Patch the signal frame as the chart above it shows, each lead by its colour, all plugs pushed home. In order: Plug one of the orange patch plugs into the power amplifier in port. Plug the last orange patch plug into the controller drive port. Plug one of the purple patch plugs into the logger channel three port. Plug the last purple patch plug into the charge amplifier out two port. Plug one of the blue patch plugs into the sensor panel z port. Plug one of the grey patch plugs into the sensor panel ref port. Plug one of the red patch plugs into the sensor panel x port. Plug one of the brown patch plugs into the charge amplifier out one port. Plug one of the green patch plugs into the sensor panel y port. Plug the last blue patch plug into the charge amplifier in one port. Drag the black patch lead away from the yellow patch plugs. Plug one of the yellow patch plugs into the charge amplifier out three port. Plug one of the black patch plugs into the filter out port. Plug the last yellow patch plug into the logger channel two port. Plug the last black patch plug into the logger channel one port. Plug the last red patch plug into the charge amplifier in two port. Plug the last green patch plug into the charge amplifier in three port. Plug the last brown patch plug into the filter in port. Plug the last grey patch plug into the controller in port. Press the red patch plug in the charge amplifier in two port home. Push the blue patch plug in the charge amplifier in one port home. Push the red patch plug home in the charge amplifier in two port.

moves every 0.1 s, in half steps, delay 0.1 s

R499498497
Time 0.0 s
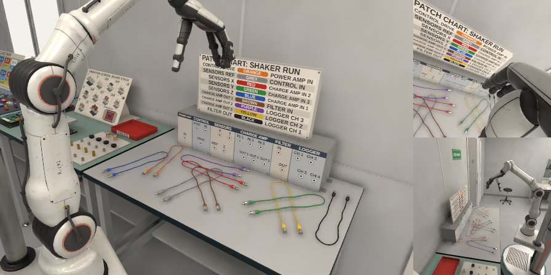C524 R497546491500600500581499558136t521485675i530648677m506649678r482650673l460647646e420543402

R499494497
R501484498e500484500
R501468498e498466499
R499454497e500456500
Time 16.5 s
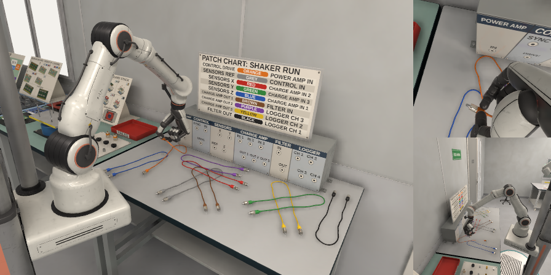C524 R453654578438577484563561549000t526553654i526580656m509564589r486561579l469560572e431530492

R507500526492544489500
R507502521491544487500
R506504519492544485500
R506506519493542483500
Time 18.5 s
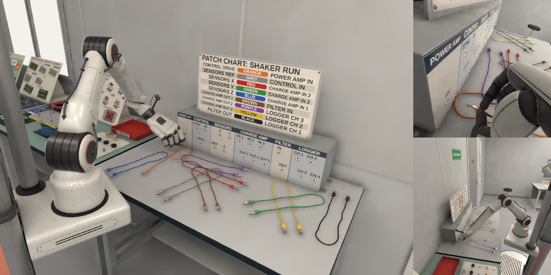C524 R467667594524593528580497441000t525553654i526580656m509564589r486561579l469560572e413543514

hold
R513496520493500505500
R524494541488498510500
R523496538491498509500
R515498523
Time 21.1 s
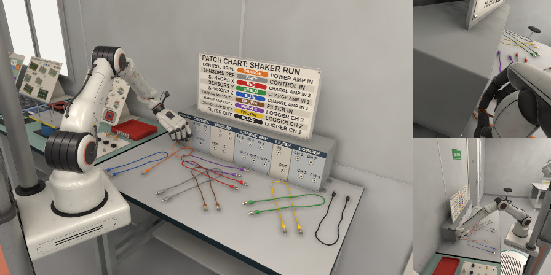C524 R474667605519596522581497441000t521554654i527580656m509564589r486561579l469560572e418552520

R498498495t499500500i500499500
R496500494t500499500i500501500
Rt500498500i500502500
Rt500498500i500503500
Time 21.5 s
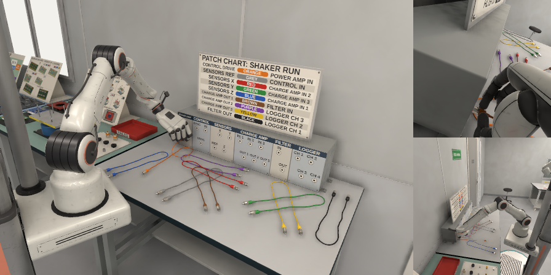C524 R473667605519595523581497442000t521552654i527582656m509564589r486561579l469560572e418551520

Rt500497500i500503500
Rt501494500i499505500m500498506r500497504l501498504
Rt503495500m500499508r500496505l500498504
Rt503497500m500499508r500497509l501497508
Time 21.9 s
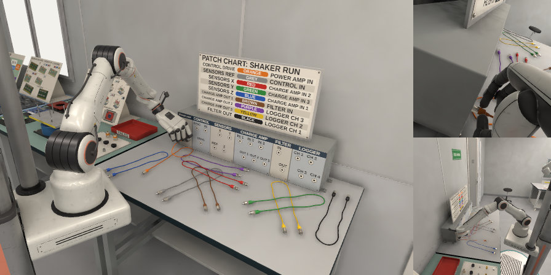C524 R473667605519596522581497442006t522547654i526587656m509562594r486558583l469558575e418551520

Ri499500500m500500509r500499505l500499505
R499496497m500500508r500500504l500500505
R498496495m500500506r500500503l500500502
R494494490l501500502
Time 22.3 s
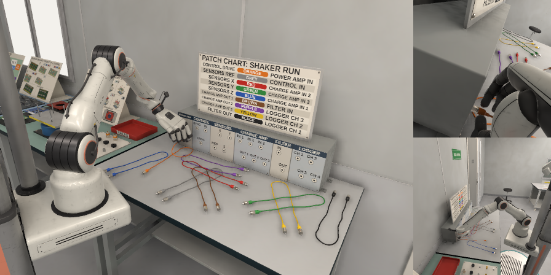C524 R473667604519596522581497442007t524546654i525587656m509562603r486557589l469557581e418551520

R490488484m500500502r500500503l501500502
R486472478r500500503l501500502
R485462472500498500500r500500503l500499502
R486466475502484505500
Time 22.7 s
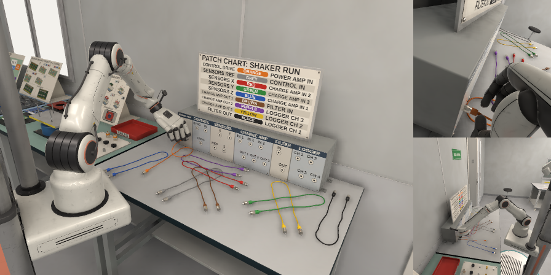C524 R470662600519595523582497442007t524546654i525587656m509562605r486557593l470556584e416545515

R489478481505468509500l500499501
R489482481506456510500
R486480478508448511500
R486480478508444511500
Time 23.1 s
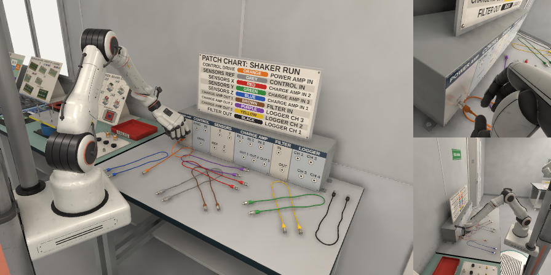C524 R467658597504595531595506470007t524546654i525587656m509562605r486557594l469555585e416533502

R486482478509444509500
R486488479508442506500
R486494479509438504500
R485498481508438502500
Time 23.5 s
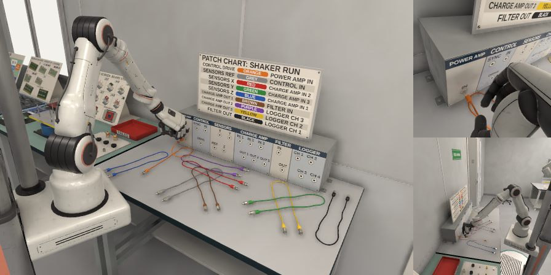C524 R462656593485593534598511515007t524546654i525587656m509562605r486557594l469555585e418525488

R485498481507436499500
R484498483508434497500
R482498482509432495500
R481498480507434495500
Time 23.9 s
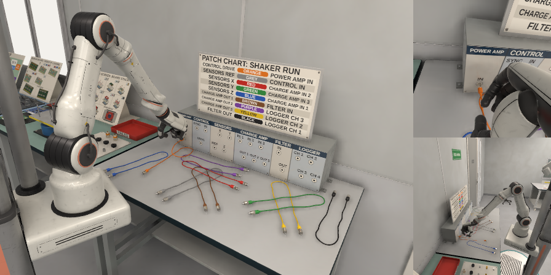C524 R457656590471592528579507561007t524546654i525587656m509562605r486557594l469555585e421523482

R480498477508434493500
R480498472508434493500
R483498467508434493500
R483498463505434494500
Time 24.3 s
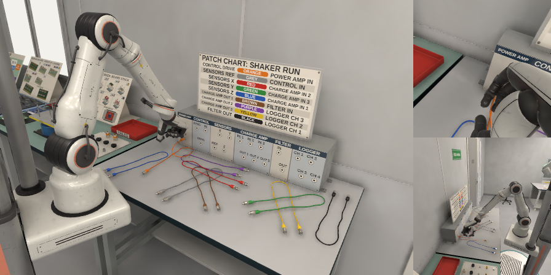C524 R453655584467593518546499589007t524546654i525587656m509562605r486557594l469555585e425523480

R482498460505434494500
R485498454506434492500
R485500450506434492500
R486500446504434493500
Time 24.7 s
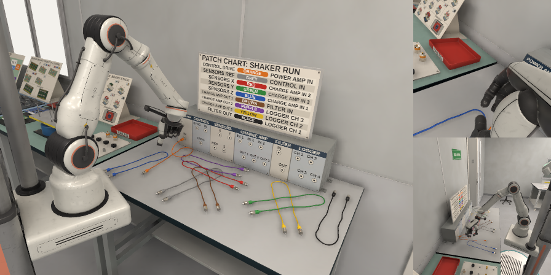C524 R448655573468595505491492599007t524546654i525587656m509562605r486557594l469555585e431525480

R488506443502432492500
R492514440499432493500
R493520437498432495500
R495532433496432496500
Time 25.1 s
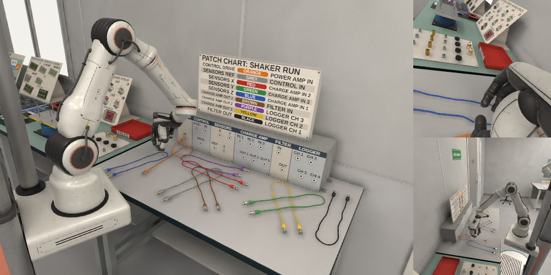C524 R446658559476597492443493582007t524546654i525587656m509562605r486557594l469555585e436528483

R496540431495434497500
R497542438493440501500
R501536449493450501500
R503522472496472500500
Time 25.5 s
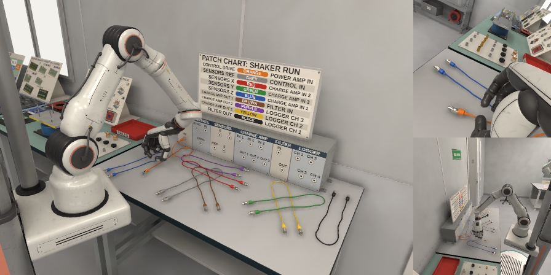C524 R446665546482596481416495554007t524546654i525587656m509562605r486557594l469555585e440532488

R501508489
R501500498
hold
hold
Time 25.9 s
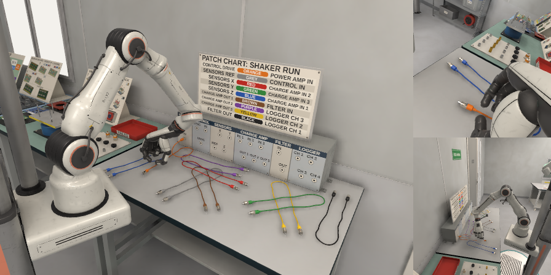C524 R446667544484596478412496547007t524546654i525587656m509562605r486557594l469555585e442534491

hold
R474516489499502502500
R453532481499504502500
R461536483500504500500
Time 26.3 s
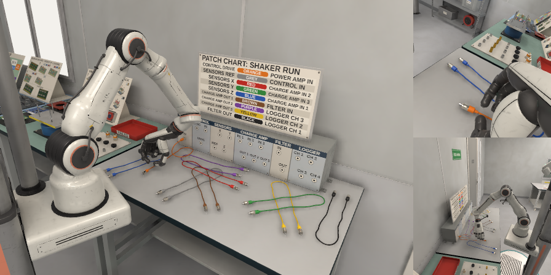C524 R441671542482596477412495548007t524546654i525587656m509562605r486557594l469555585e441535492

R480530490
R494526495
R499520497
R501512498
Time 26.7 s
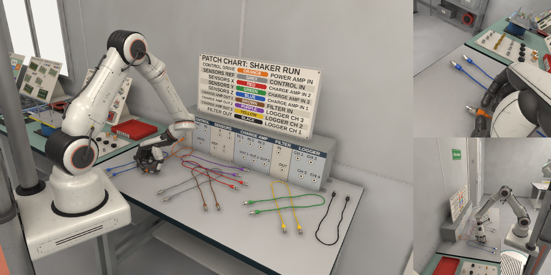C524 R439677541482596478413495549007t524546654i525587656m509562605r486557594l469555585e442537494

R499506497
Rt500500501
Rt500500502
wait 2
R497502496
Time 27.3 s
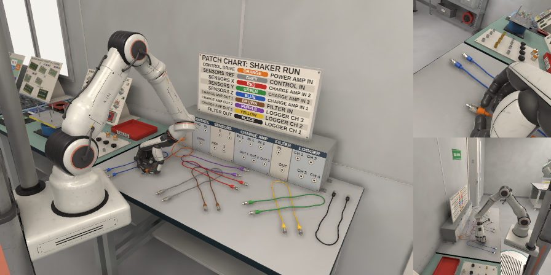C524 R439677541483596478413496549006t525547654i525587656m509562605r486557594l469555585e442536494

R497500496t500505499i501494498m500500498r500500498l501500498
Rt501511496i502489495m500499495r500500496l501501496
Rt502516493i503484492r500500496
Rt501513494m500500495r500500496l501501496
Rt500509497i501492497m500500495r500500496l501501497
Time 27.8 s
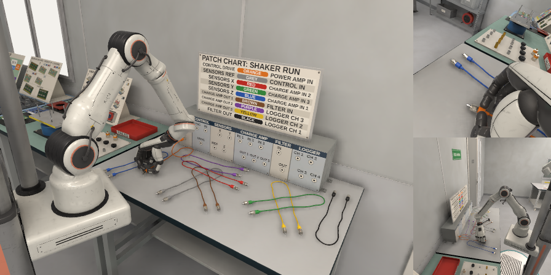C524 R439677541483596478413495549000t525553652i526580654m509561600r486557589l470556580e442537494

R499494497t500504499i500496499r500500496l501501497
R499490497t500503499i500497499m500500496r500501496l500501497
R499484497m500500496r500501496l500501497
R500478500500504500500t501505498i501494498m500500496r499501496l500501497
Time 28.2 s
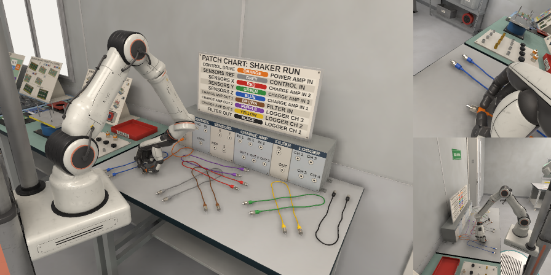C524 R439676541482596478413495549000t525552653i526581655m509562595r486558585l470558576e442536493

R501472516499520502500m500500496r499501496l500501497
R503468535497538501500
R504462551496552503500t501507498i501494498m500502498r500502498l500501498
R503454557497562505500t501509497i502492497m500502498
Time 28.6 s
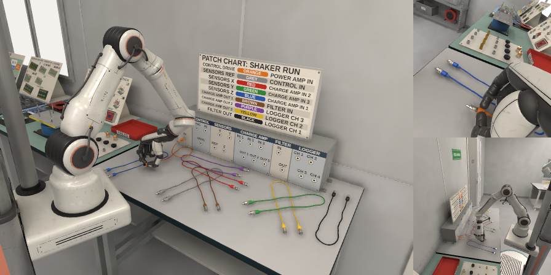C524 R439670547478596480425496566000t525552653i526580655m509562591r486559581l469559573e440533490

R506452559499564506500t501511496i502490496r500502499
R510452561499564506500t501512494i502489494m500501499r499502499
R513456560498566508500t502513493i502487493
R515462556500564509500t502515492i502486492
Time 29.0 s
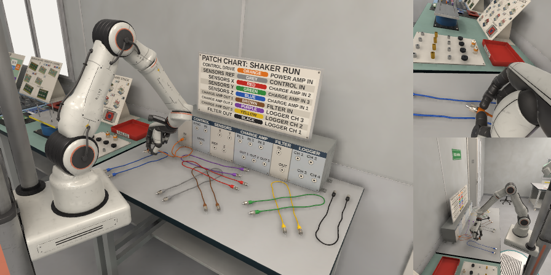C524 R440659563465593493470496595000t525553654i526580656m509564589r485561580l469560572e433527483

R518474549499564506500
R521484544497564505500t502516492i503485492
R522492537495566506500
R522498531493564505500
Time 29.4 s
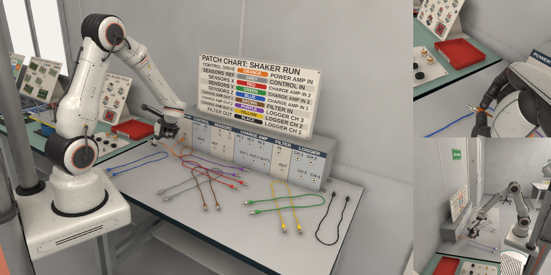C524 R444655575459591508518500598000t525553654i526580656m509564589r485561580l469560572e428523479

R525498526494564504500
R529498519493564501500
R528498512493564501500
R528496507494566504500
